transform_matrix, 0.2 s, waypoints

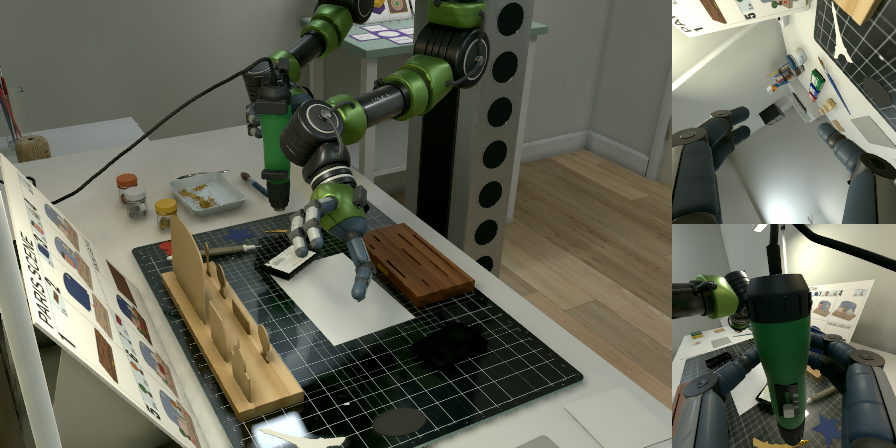R 379 148 202, 57 82 0, 82 -57 0, 41, tips 0 -30 145, 12 30 146, -12 28 145. L 474 548 174, 50 85 -15, -61 22 -76, 75, tips 0 47 146, 12 -46 147, -12 -45 147. Base. Camera 817 1213 634, -40 -78 -47, -89 46 0
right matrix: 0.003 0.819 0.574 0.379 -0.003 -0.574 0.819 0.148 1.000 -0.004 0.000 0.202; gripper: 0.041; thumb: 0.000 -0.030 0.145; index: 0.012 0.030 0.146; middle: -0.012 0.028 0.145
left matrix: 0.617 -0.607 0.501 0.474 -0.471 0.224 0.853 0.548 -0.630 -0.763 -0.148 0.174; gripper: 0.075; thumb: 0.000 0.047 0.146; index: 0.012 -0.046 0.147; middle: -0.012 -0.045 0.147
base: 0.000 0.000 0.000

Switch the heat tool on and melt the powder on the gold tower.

right matrix: -0.002 0.815 0.579 0.373 -0.002 -0.579 0.815 0.149 1.000 0.000 0.002 0.202; gripper: 0.027; thumb: 0.000 -0.002 0.135; index: 0.012 0.006 0.139; middle: -0.012 0.003 0.136
left matrix: 0.617 -0.607 0.501 0.475 -0.472 0.224 0.853 0.548 -0.630 -0.763 -0.148 0.174; index: 0.012 -0.045 0.147
